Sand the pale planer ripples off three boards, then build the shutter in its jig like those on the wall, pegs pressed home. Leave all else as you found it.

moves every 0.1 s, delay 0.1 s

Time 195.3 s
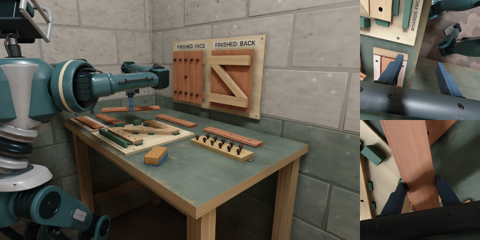C515 R436568563500600500478500597055e478522504 L390565520500600500424500435060e323518556

R514499476500482500500
R514500476499482500500
R514500476499483500500
R514501477500484500500
R513504479500484500500
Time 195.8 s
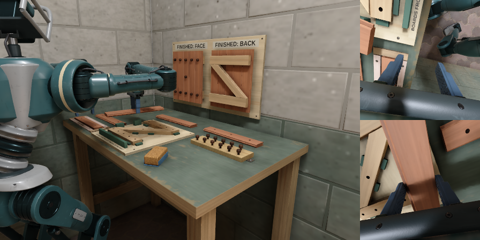C515 R444569550500600500447500585055e486523491 L390565520500600500424500435060e323518556

R509510485500488500500
R504516493
R501515498
hold
hold
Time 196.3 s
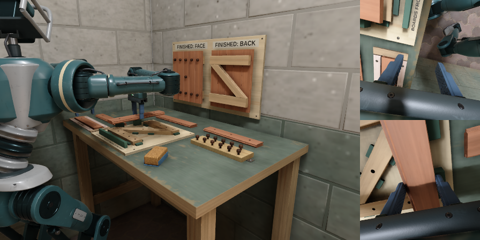C515 R447575545500600500435500576055e489525484 L390565520500600500424500435060e323518556

hold
R493502494
R487505489
R487508489
R491511492
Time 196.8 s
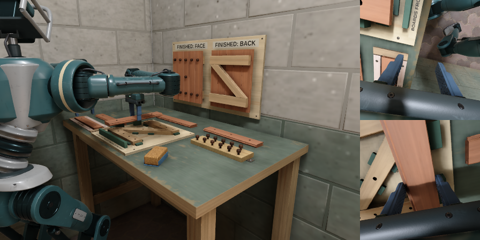C515 R443577541500600500436500577055e489526483 L390565520500600500424500435060e323518556

R495512495
R497511498
R497507500
R496502500
R495500500
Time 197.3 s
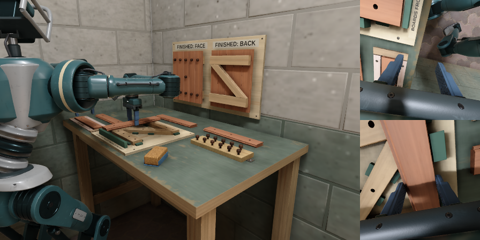C515 R441581540500600500436500577055e489528483 L390565520500600500424500435060e323518556

R495500500
hold
hold
hold
R497499500500500500517
hold
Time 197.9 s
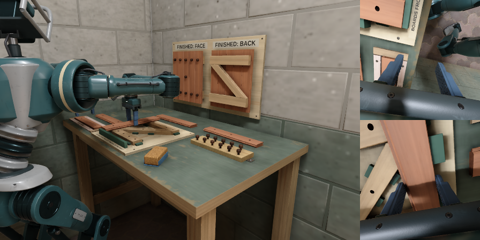C515 R440581540500600500435500576059e489528484 L390565520500600500424500435060e324518556

hold
R500497500
R500488500
R499480502500501501500
R494478507500505500500
